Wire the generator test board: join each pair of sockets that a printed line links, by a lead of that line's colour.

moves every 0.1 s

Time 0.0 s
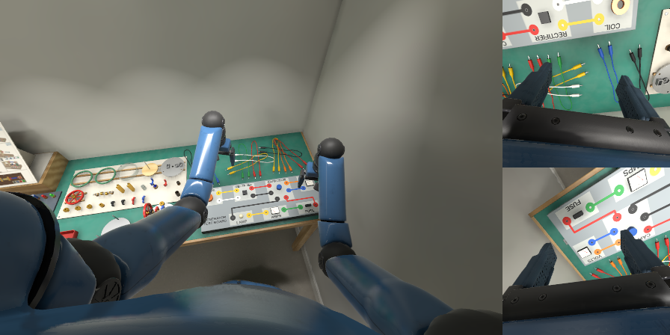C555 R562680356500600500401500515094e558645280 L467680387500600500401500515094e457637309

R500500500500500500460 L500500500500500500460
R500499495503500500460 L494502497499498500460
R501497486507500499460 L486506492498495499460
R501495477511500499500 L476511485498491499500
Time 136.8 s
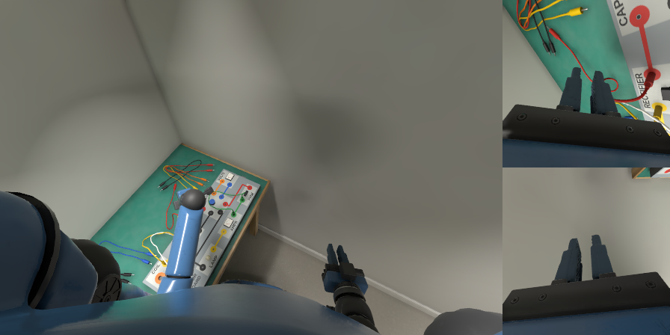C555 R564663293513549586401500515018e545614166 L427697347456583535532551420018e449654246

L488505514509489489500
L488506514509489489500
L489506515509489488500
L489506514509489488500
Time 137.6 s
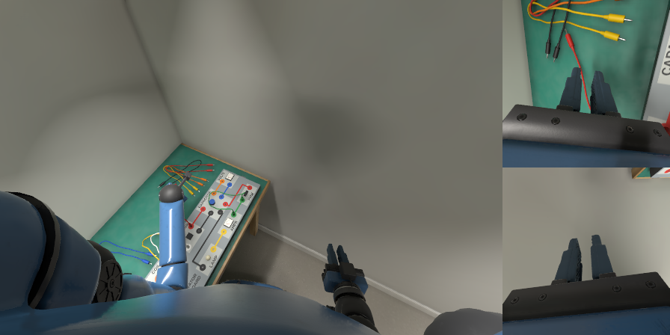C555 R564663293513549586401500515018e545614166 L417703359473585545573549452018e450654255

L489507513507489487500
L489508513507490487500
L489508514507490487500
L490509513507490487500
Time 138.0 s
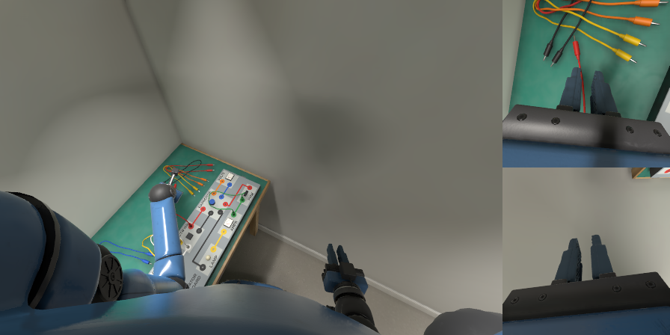C555 R564663293513549586401500515018e545614166 L412706365482585550587538468018e448654260

L490509513507490486500
L490510512506490486500
L491510512506491486500
L492510511506492486500
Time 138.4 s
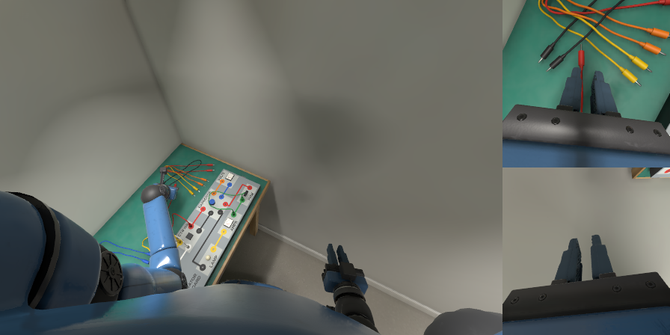C555 R564663293513549586401500515018e545614166 L407711371493582557598518487018e446654265

L493510510505492488500
L495509509504493490500
L497508506504495492500
L498505504502497495500
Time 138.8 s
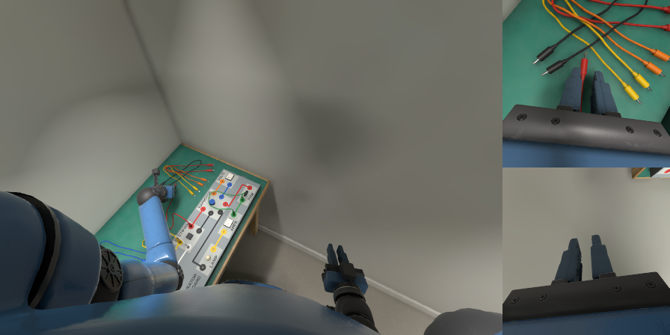C555 R564663293513549586401500515018e545614166 L405715375500578563600502498018e443653269

L499502502501499498500
L500500500
hold
hold
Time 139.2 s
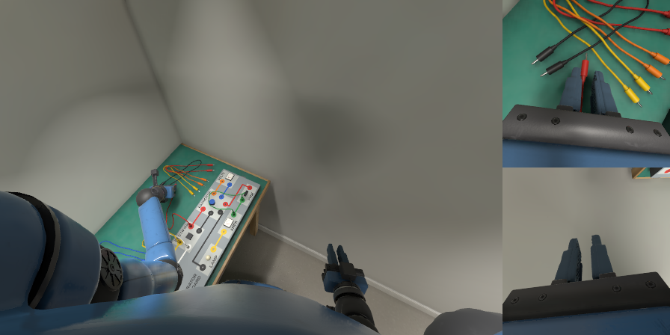C555 R564663293513549586401500515018e545614166 L404716375500577563600500499018e442653270

L500506505502498500500
L499512511504496499500
L499514511
L499512509501499500500
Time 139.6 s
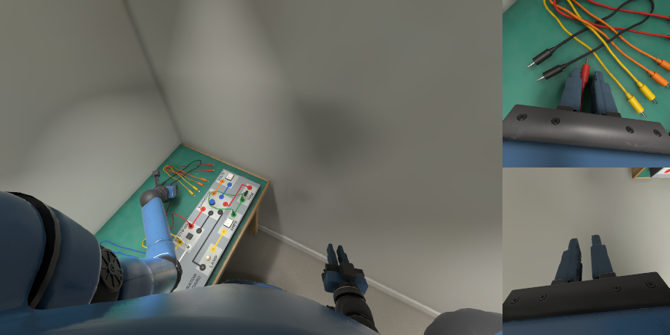C555 R564663293513549586401500515018e544614166 L404720379499575566600500502018e441652273

L500508506
L500504503
L500502501
hold
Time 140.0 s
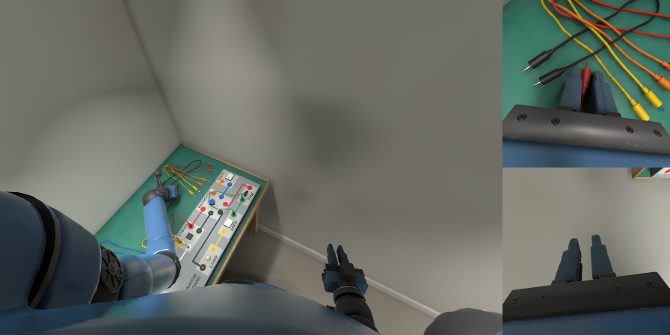C555 R564663293513549586401500515018e545614166 L404723381498575566600500503018e440652275

hold
L500500500500500500482
hold
hold
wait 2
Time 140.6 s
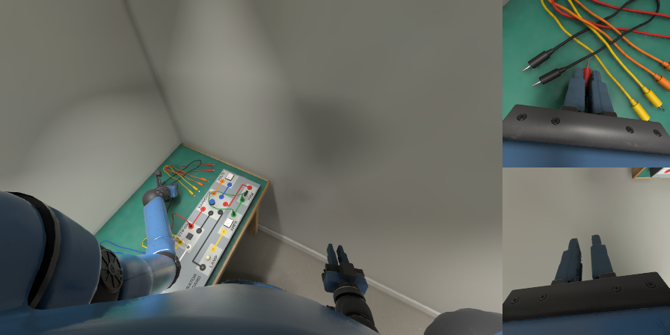C555 R564663293513549586401500515018e545614166 L404723381498575566600500503011e440652275

hold
hold
hold
L501488498499500501500
L502477495497501503500
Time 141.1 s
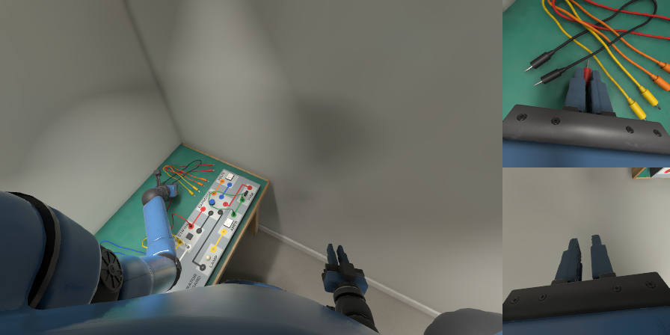C555 R564663293513549586401500515018e545614166 L404721380498575566600500503010e441652274

L504475492496505507500
L506479490496509511500
L507482490496510513500
L508484490496511514500
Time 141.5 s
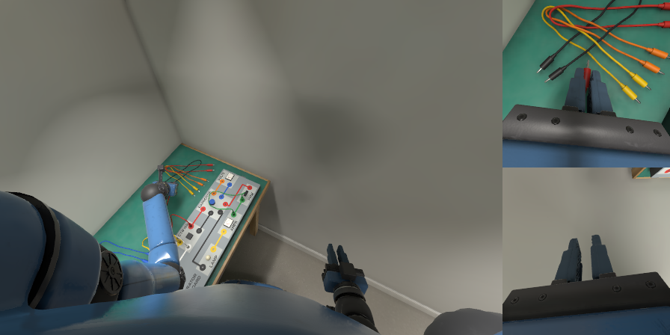C555 R564663293513549586401500515018e544614166 L407710376493579561598518489010e444653268

L508486491496511514500
L509489491496511513500
L509490491496511513500
L509489491496512514500
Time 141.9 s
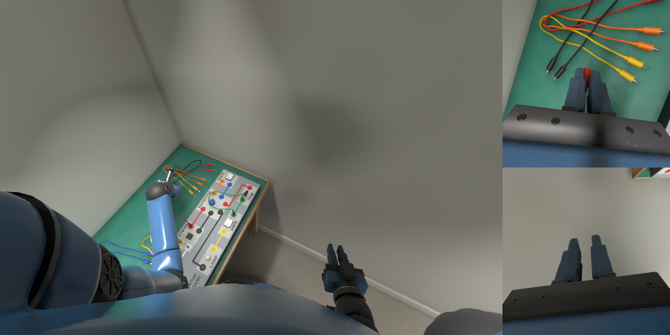C555 R564663293513549586401500515018e545614166 L411705371486580558589536471010e447654263

L509490490496512514500
L509491491496512513500
L509492491496512513500
L510492491496511513500
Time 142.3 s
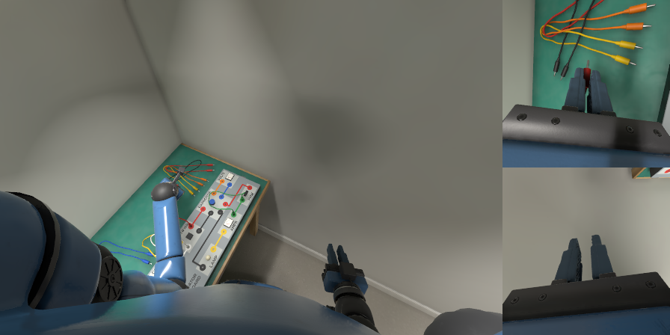C555 R564663293513549586401500515018e544614166 L415701367480580556572551453010e449654258

L510492491496511513500
L510493491495512513500
L510493491495512513500
L510494491495512513500
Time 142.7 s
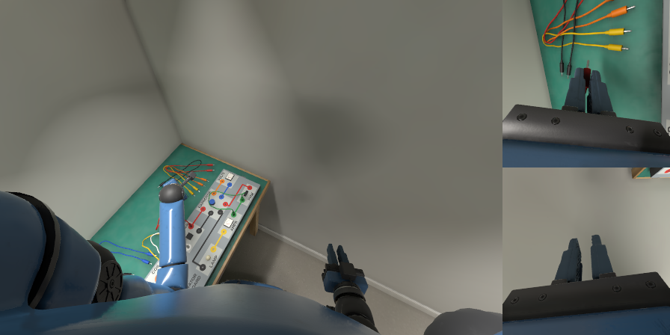C555 R564663293513549586401500515018e544614166 L420698363473580554551559438010e450654253

L510495492495512512500
L510495492495513512500
L510496492495513512500
L510496491495512512500
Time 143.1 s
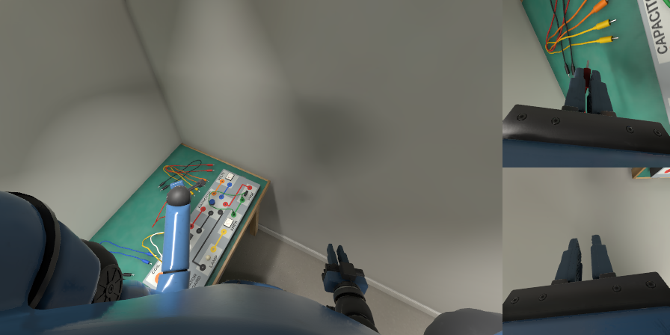C555 R564663293513549586401500515018e545614166 L424696360469578554526561426010e451654249

L510497491495512512500
L510497492494512513500
L511498492494512513500
L511498492494512512500
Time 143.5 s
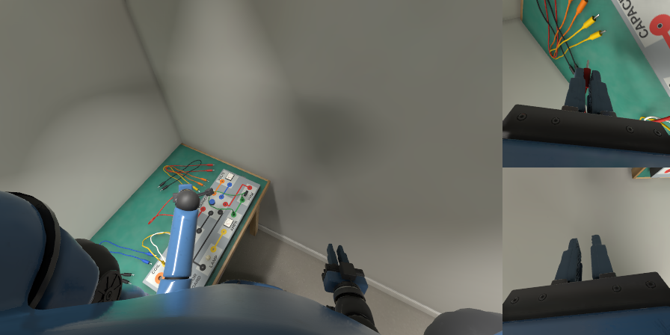C555 R564663293513549586401500515018e544614166 L429695356464577553500557418010e450653245

L510498493494512512500
L510499493494512512500
L510501492493512512500
L511501492493512512500
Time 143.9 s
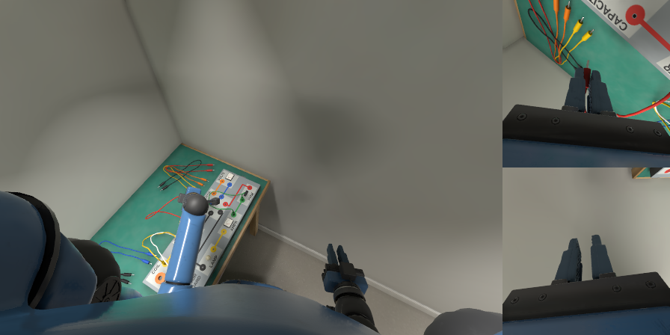C555 R564663293513549586401500515018e545614166 L433695352459575553475546415010e448653242

L511501493494512512500
L511502493494512512500
L510503493493511512500
L510503493492511512500
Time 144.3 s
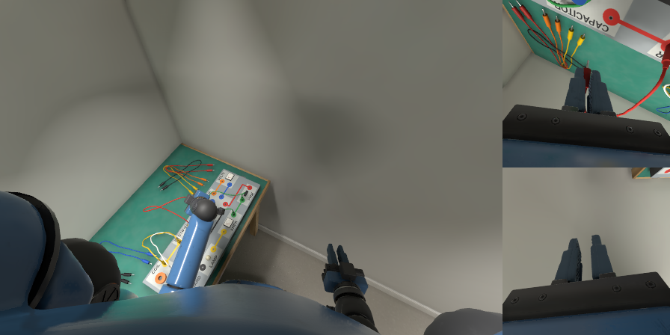C555 R564663293513549586401500515018e545614166 L438696349455572553452530418010e446653241

L511504494493512511500
L511506494493512511500
L511508495493511512500
L511510496493510512500
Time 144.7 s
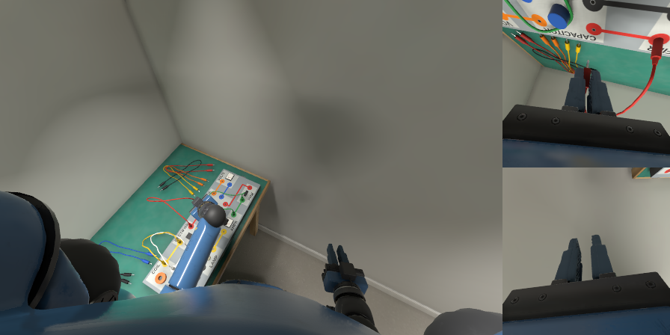C555 R564663293513549586401500515018e545614166 L443699347451569553434511425010e444653241

L510512498494509510500
L509515499495508508500
L506517500497505504500
L502516500
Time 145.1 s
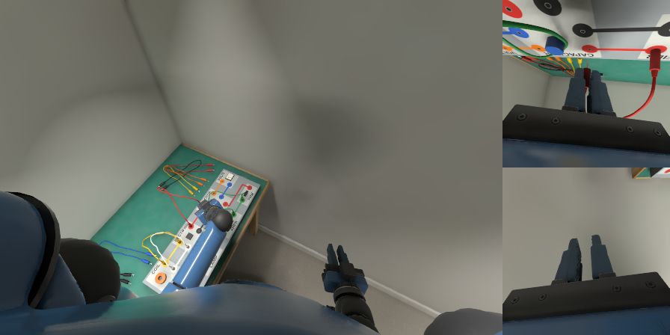C555 R564663293513549586401500515018e544614166 L446706346450568554427500432010e443653243

L500510500500500500500
hold
hold
hold
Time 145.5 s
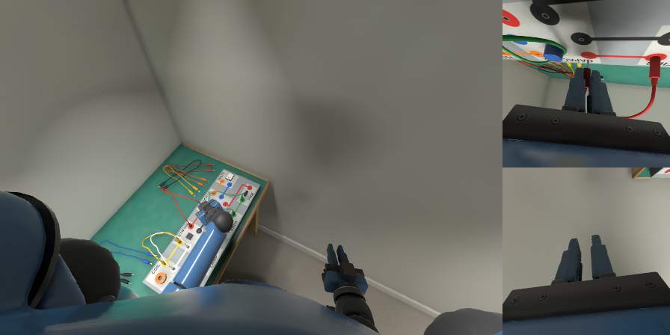C555 R564663293513549586401500515018e545614166 L446707347450568554427500432010e443653243

L500502500
L500505500
L500506501
L500505500
